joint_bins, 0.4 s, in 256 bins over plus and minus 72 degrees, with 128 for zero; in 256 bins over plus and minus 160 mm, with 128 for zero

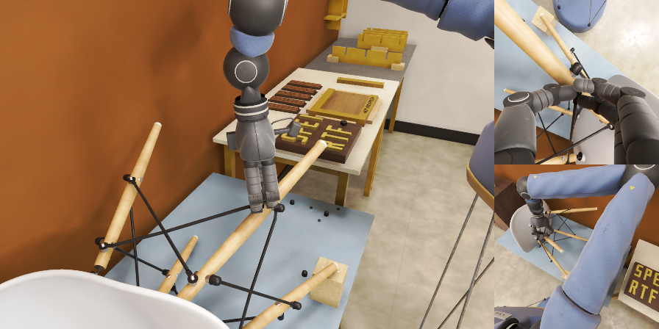R joints 109 34 -107 120 -72 17 84, 620 -80 435, -11 10 -99, -3 99 10, 0, tips 0 -11 159, 15 4 157, -15 12 161. Torso joints 748. Base. Camera 686 528 889, -5 -86 -51, -100 6 0

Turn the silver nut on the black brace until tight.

127 128 129 128 128 127 136 6 128 120 131 128 132 128 128 136 130 128 128 128 128
